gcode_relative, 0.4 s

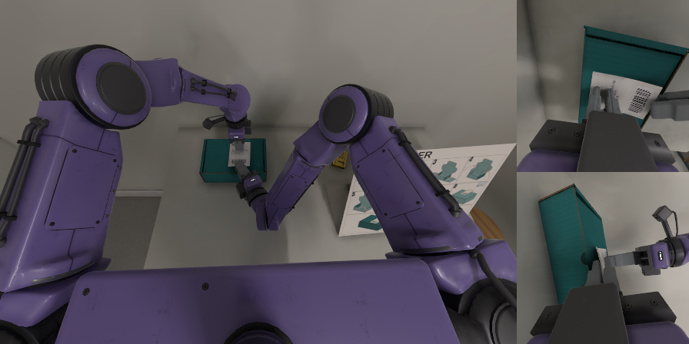R 457 48 95, 89 41 -19, 21 -1 98, 9. L 552 50 90, 0 0 -100, -100 2 0, 12. Base. Head -2 61. Camera 114 -2 678, 48 -2 -88, -4 -100 0

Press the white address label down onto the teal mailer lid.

T1 G91 G1 X-4.2 Y0.3 Z2.3 A0.0 B0.0 C0.0 S9.3
T2 G91 G1 X-0.8 Y-0.1 Z0.2 A0.1 B-0.2 C0.1 S15.1
